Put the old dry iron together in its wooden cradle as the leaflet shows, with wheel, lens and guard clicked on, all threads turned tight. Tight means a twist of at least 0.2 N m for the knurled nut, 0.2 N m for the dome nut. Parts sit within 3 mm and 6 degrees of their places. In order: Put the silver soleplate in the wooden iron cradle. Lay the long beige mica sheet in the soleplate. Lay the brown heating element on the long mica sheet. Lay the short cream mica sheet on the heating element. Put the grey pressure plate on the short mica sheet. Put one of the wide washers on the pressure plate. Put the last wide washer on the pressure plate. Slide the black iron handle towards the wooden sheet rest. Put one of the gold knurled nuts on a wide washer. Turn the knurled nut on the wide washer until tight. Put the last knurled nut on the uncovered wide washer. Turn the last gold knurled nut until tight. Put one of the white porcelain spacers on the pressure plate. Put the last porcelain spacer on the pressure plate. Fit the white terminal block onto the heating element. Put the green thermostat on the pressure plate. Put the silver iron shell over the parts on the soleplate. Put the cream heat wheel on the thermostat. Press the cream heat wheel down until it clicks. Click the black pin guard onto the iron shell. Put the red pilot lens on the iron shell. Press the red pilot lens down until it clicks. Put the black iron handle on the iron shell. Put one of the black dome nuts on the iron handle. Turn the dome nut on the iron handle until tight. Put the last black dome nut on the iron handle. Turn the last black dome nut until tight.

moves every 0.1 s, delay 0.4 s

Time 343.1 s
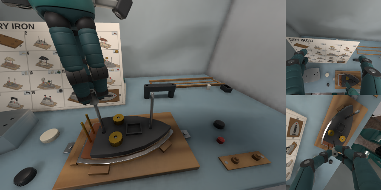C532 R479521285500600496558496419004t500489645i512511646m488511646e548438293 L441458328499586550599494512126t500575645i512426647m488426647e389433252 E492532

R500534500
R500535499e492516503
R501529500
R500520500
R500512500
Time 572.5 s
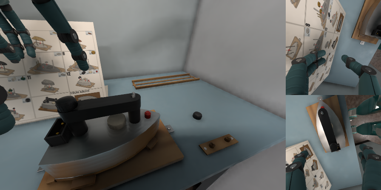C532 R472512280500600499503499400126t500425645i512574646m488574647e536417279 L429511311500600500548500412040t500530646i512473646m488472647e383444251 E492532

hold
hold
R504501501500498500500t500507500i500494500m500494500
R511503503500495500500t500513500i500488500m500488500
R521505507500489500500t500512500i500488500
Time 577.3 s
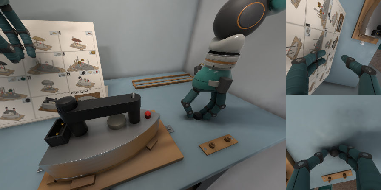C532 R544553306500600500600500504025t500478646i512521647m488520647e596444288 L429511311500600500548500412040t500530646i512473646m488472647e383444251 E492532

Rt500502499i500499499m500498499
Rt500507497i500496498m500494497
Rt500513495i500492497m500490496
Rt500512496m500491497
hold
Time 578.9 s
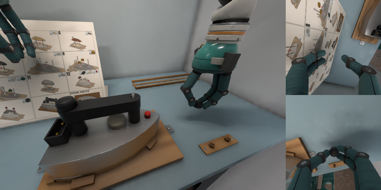C532 R536537303500600500600500505015t500483645i512516646m488515647e593434286 L429511311500600500548500412040t500530646i512473646m488472647e383444251 E492532

R486492494500470501500t500514494i500490496
R487493495500469501500m500489496
R488494496500470500500
R488494496500470500500
R489494496500469500500
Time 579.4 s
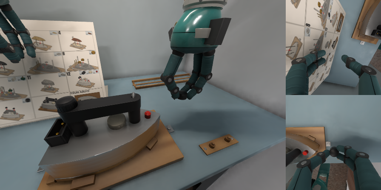C532 R522529299500600500590500543015t500483645i512516646m488515646e584431287 L429511311500600500548500412040t500530646i512473646m488472647e383444251 E492532

R489494496500469500500e493499502
R489494496500469500500e492499502
R488494496500470501500e493500502
R489494497500470501500
R489494497500469500500
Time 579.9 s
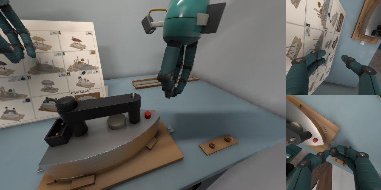C532 R516525296500600500551500586015t500484645i512516646m488515646e581431289 L429511311500600500548500412040t500530646i512473646m488472647e383444251 E492532

R489494496500469500500
R489494496500469500500
R489494496500469500500e492499501
R488494495500469500500
R488492496500470500500
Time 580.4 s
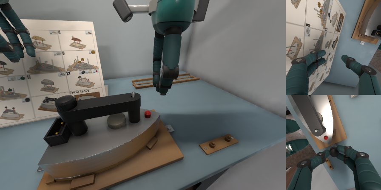C532 R510521294500600500495500600015t500484645i512516646m488515646e577432290 L429510311500600500548500412040t500530646i512473646m488472647e383444252 E492532

R488494496500470500500
R487493496500470501500
R488493495500472501500
R490494496500478500500e491499501
R492496497500483500500e491498500
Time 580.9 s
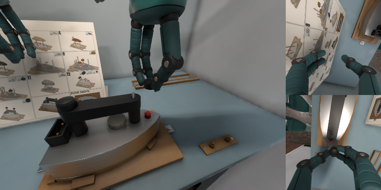C532 R503518292500600500441500581015t500484645i512516646m488515646e573433292 L429511311500600500548500412040t500530646i512473646m488472647e383444251 E492532

R494497498500488500500
R495497498500492500500
hold
R499500500500499500500
hold
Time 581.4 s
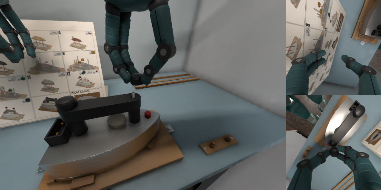C532 R498515290500600500415500552015t500484645i512516646m488515646e569433292 L429511311500600500548500412040t500530646i512473646m488472647e383444251 E492532

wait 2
R500501499
R500503497
R500504496
R499503496
R499503496499500501500
R499504497
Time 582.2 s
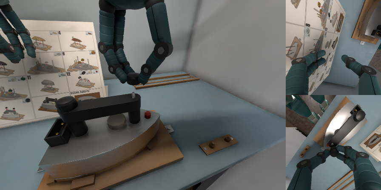C532 R497515290500600500413500549015t500484645i512516646m488515646e568434293 L429511311500600500548500412040t500530646i512473646m488472647e383444251 E492532

R499504497
R500504497
R500503498
R500503499
R500503500
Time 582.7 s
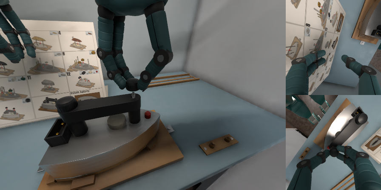C532 R497517288499600499413500549015t500484645i512516646m488515646e568435293 L429511311500600500548500412040t500530646i512473646m488472647e383444251 E492532

R500503500
R500502500
R500502500
R500503500
R500503500
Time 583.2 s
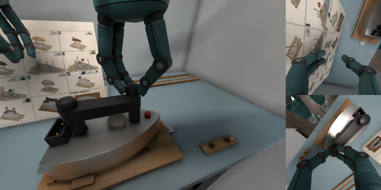C532 R497519287499600499413500549015t500484645i512516646m488515646e567436293 L429511311500600500548500412040t500530646i512473646m488472647e383444251 E492532

R500502500
R499502500
R500500500
hold
hold
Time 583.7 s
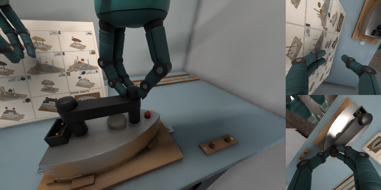C532 R497520287499600499413500549014t500484645i512515646m488515646e567436294 L429511311500600500548500412040t500530646i512473646m488472647e383444251 E492532

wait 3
R499500499500522499500
R499500499500544498500t500512495i500492497m500490496
R499500499500552499500t500511496m500490497e494489496
R499500500500552500500i500493498m500491497
R499500500500553500500e495488495
R499500500500553499500t500510496
R499500500500553499500
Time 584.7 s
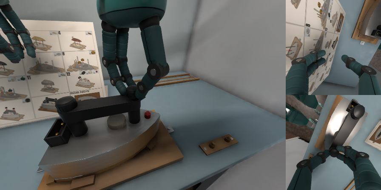C532 R497520287500600499441501580014t500484645i512515646m488515646e565434293 L429511311500600500548500412040t500530646i512473646m488472647e383444251 E492532

R499500501500552500500m500491497e494488494
R500500501500552500500i500493498
R500500501500553500500
R500500501500553500500e491487492
R500500501500552500500
